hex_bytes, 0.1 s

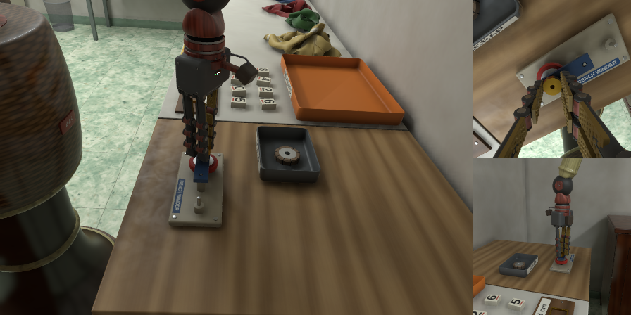R -40 369 517, -1 100 0, -48 -1 -88, 26. Camera 1204, 4 61 79, 100 -6 0

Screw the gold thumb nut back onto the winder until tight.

80280280B7FF7FC98ED8E
